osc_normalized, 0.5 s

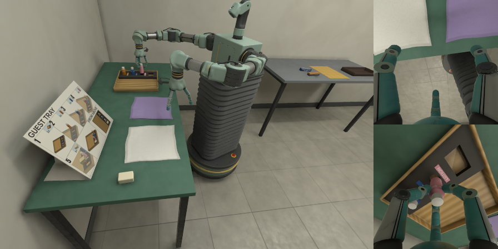R 494 -585 102, -1 0 -100, 0 100 0, 26, tips 0 -19 146, 20 11 146, -18 10 146. L 524 132 169, 0 0 -100, 0 -100 0, 142, tips 0 82 147, 71 -41 147, -71 -41 147. Base. Camera 938 890 715, -43 -64 -64, -86 50 7

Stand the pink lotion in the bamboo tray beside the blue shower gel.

[0.002, 0.000, -0.021, 0.000, 0.000, 0.000, 0.84, 0.000, 0.000, 0.000, 0.000, 0.000, 0.000, 0.000, 0.000, 0.000, 0.000, 0.000, 0.000, 0.000, 0.000, 0.000, -1.00, 0.000, 0.000, 0.000, 0.000, 0.000, 0.000, 0.000, 0.000, 0.000, 0.000, 0.000, 0.000]
